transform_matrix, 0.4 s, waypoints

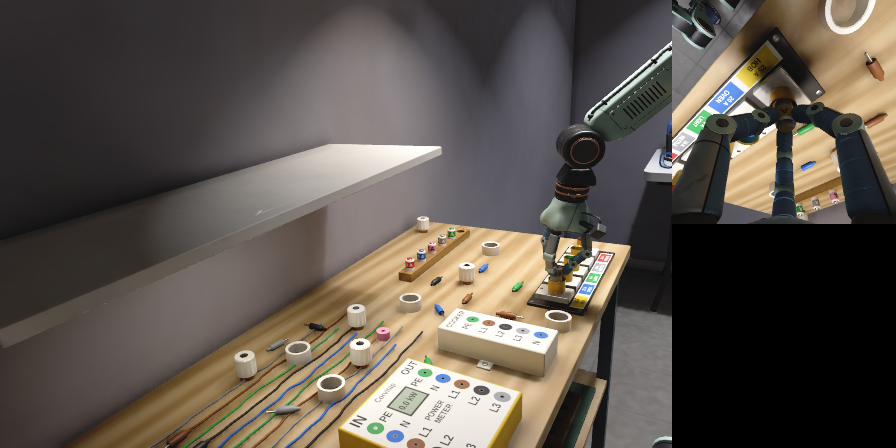R 345 112 74, 11 0 -99, 94 32 11, 16, tips 0 -15 146, 15 8 146, -13 8 146. Base. Camera 114 1143 514, 58 -76 -30, -81 -58 -9
matrix: -0.319 0.941 0.115 0.345 0.947 0.321 0.003 0.112 -0.034 0.110 -0.993 0.074; gripper: 0.016; thumb: 0.000 -0.015 0.146; index: 0.015 0.008 0.146; middle: -0.013 0.008 0.146
base: 0.000 0.000 0.000

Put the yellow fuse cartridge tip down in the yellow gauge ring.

matrix: -0.321 0.940 0.111 0.346 0.946 0.323 0.000 0.112 -0.036 0.105 -0.994 0.075; gripper: 0.032; thumb: 0.000 -0.025 0.146; index: 0.023 0.013 0.146; middle: -0.022 0.013 0.146
